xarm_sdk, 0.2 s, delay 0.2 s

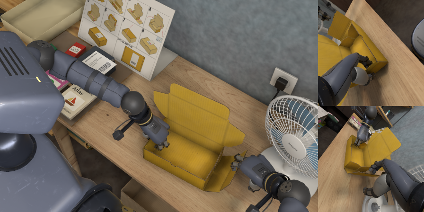R 495 -287 136, 19 16 -97, 30 93 21, 56, tips 15 11 124, 23 82 125, 6 82 125, -10 40 66, -21 39 60. L 462 41 34, 18 28 -94, -15 95 26, 12, tips 15 -41 122, 24 -69 124, 5 -68 124, -10 -43 56, -22 -42 51. Base. Camera -30 -393 1116, 46 38 -80, 64 -77 1
right.set_servo_cartesian([495.0, -287.2, 136.1, 167.5, 7.1, 160.6])
right.set_gripper_position(496)
right.move_thumb(15.0, 11.4, 124.5)
right.move_index(23.5, 82.4, 125.4)
right.move_middle(6.0, 82.3, 125.0)
right.move_ring(-9.8, 40.1, 66.1)
right.move_little(-21.3, 39.3, 59.9)
left.set_servo_cartesian([462.3, 40.5, 34.5, 164.6, 12.3, -174.6])
left.set_gripper_position(107)
left.move_thumb(14.7, -41.4, 122.1)
left.move_index(23.6, -68.9, 124.4)
left.move_middle(5.3, -68.0, 123.7)
left.move_ring(-9.8, -43.0, 55.9)
left.move_little(-21.8, -42.2, 50.6)
base.move(0.0, 0.0, 0.0)

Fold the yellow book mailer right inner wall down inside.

right.set_servo_cartesian([504.2, -309.1, 129.6, 167.5, 9.6, 173.6])
right.set_gripper_position(495)
right.move_thumb(14.6, 11.7, 124.4)
right.move_index(23.5, 82.6, 125.4)
right.move_middle(6.0, 82.3, 124.8)
right.move_ring(-10.4, 40.2, 66.1)
right.move_little(-21.2, 39.3, 59.5)
left.set_servo_cartesian([462.2, 40.4, 32.5, 164.4, 12.1, -174.8])
left.set_gripper_position(2)
left.move_thumb(16.7, -67.7, 108.9)
left.move_index(21.6, -53.1, 119.5)
left.move_middle(5.2, -53.1, 117.7)
left.move_ring(-10.1, -42.3, 56.4)
left.move_little(-21.5, -42.3, 50.5)
